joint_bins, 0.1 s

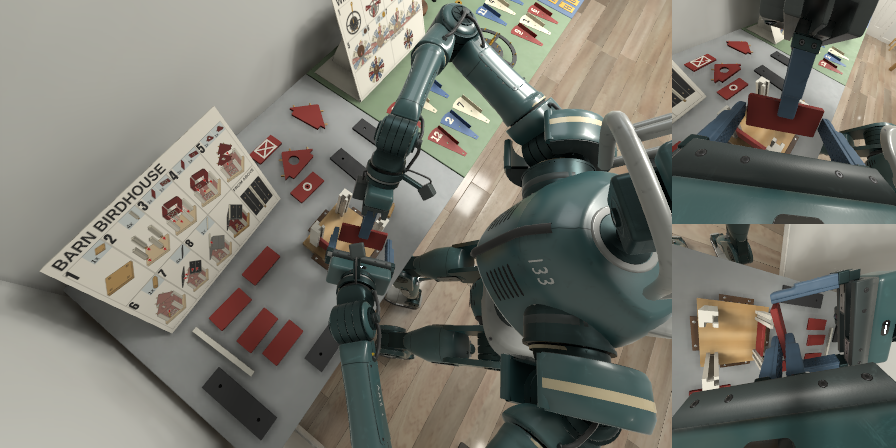R joints 101 38 -92 118 -75 60 -101, 374 -8 203, 1 51 -86, 0 86 51, 7. L joints 86 53 -92 122 -62 34 -38, 375 9 191, 0 -86 -51, -100 0 0, 102. Torso joints 404. Base. Camera 443 249 819, -1 -38 -92, -97 -21 10

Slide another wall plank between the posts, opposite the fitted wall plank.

128 128 128 128 128 128 128 0 128 128 128 128 128 128 128 254 128 128 128 128
